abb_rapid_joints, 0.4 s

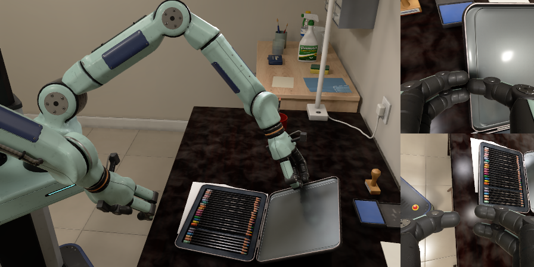R joints -22 51 19 101 -11 36 -11, 452 236 150, -15 51 -85, 79 58 21, 20, tips 0 -22 159, 15 20 160, -15 20 160. L joints 52 35 1 90 24 16 38, 563 736 63, 52 16 -84, 51 -85 15, 0, tips 0 12 159, 15 -7 159, -15 -7 160. Torso joints 469. Camera 1155 -83 785, -70 52 -48, 60 80 -2
T_ROB_R: MoveAbsJ [-22.2,50.9,19.5,101.0,-10.8,35.7,-10.8], vmax, fine, tool0;
T_ROB_R: g_MoveTo 20.2;
T_ROB_R: Set_thumb [0.0,-22.4,159.0];
T_ROB_R: Set_index [15.2,20.2,159.8];
T_ROB_R: Set_middle [-15.2,20.4,159.7];
T_ROB_L: MoveAbsJ [52.3,35.1,1.5,90.2,23.5,16.3,37.9], vmax, fine, tool0;
T_ROB_L: g_MoveTo 0.0;
T_ROB_L: Set_thumb [0.0,11.6,158.6];
T_ROB_L: Set_index [15.2,-7.1,158.8];
T_ROB_L: Set_middle [-15.2,-7.0,160.3];
Set_torso [468.6];

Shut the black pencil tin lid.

T_ROB_R: MoveAbsJ [-22.3,50.9,19.4,101.1,-10.8,35.5,-10.6], vmax, fine, tool0;
T_ROB_R: g_MoveTo 20.7;
T_ROB_R: Set_index [15.2,20.0,160.0];
T_ROB_R: Set_middle [-15.2,20.5,159.7];
T_ROB_L: MoveAbsJ [73.0,34.9,27.7,99.6,29.7,-1.4,29.6], vmax, fine, tool0;
T_ROB_L: Set_thumb [0.0,-0.4,150.3];
T_ROB_L: Set_index [15.2,1.6,153.6];
T_ROB_L: Set_middle [-15.2,4.1,153.4];
